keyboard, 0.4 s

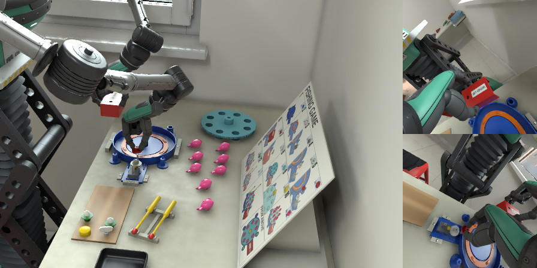R -133 699 1114, 1 100 1, -97 0 26, 1, tips 15 36 124, 16 60 125, 7 44 65, -10 41 58, -22 41 52. L -217 634 1236, 0 100 -1, 100 0 -9, 46, tips 14 -16 124, 24 -77 125, 7 -77 126, -10 -43 56, -22 -42 51. Base. Camera 1549, 3 51 86, 100 -5 0

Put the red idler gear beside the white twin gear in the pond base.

R> d1 f11 i1 j1 x1 L> x15
